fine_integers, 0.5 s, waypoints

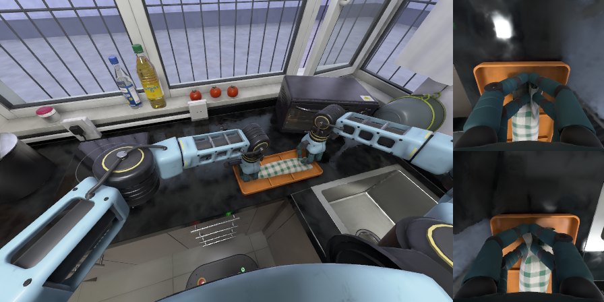R 429 -448 29, 1 -8 -100, -100 -3 -1, 0, tips 19 -6 131, 19 7 132, -19 10 130, -19 -8 131. L 417 -175 25, 8 -2 -100, 100 3 8, 0, tips 19 6 131, 19 -7 131, -19 -3 129, -19 14 130. Base. Head -14 50. Camera 128 -22 551, 62 -15 -77, -24 -97 0
42860,-44828,2930,22105,-21550,1038,0,1867,-607,13078,1857,675,13153,-1857,952,13014,-1857,-758,13115,41702,-17500,2530,21315,22028,653,0,1862,614,13074,1857,-669,13140,-1857,-332,12880,-1857,1361,12988,0,0,0,-2451,8723

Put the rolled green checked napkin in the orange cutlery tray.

42859,-44828,2930,22104,-21549,1038,1709,1868,-1685,13070,1857,1671,13087,-1857,1756,13052,-1857,-1701,13075,41740,-17487,2554,21315,22030,652,1710,1863,1690,13064,1857,-1667,13074,-1857,-1854,13061,-1857,1710,13123,-6,-3,-3,-2474,8726
